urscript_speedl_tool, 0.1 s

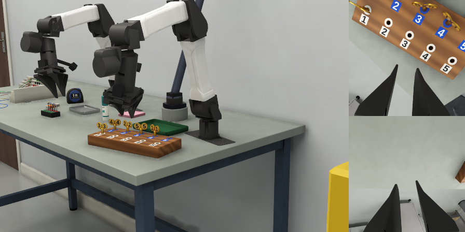R -420 308 1754, 13 93 -35, 93 -24 -29, 28. L -143 307 1405, -15 97 21, 93 21 -29, 28. Camera 429, 0 22 98, 100 2 0

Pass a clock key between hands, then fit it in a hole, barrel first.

speedl(in_tool([-0.089, 0.094, 0.069, -0.26, -0.20, -0.66]), a=5) # right
rq_move(159) # right
speedl(in_tool([0.035, 0.030, -0.011, 0.27, 0.12, -0.66]), a=5) # left
rq_move(159) # left
